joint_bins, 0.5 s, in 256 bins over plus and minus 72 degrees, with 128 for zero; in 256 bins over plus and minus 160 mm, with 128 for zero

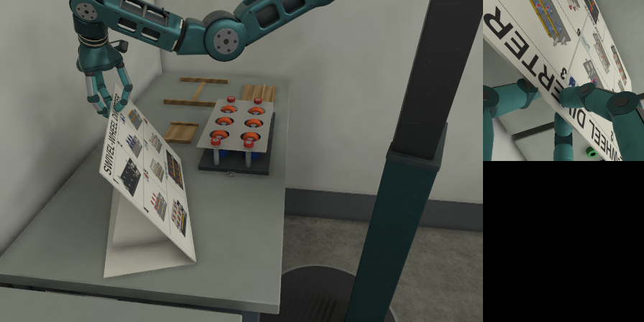R joints -41 55 60 -29 -102 -128, 520 333 259, -19 0 -98, -91 38 18, 19, tips 0 -24 153, 4 2 148, -21 12 153. Torso joints 811. Base. Camera -114 893 632, 40 -74 -55, -88 -48 1

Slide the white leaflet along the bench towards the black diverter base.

138 135 112 125 126 151 6 128 128 128 128 128 128 128 128 128 128 128 128 128
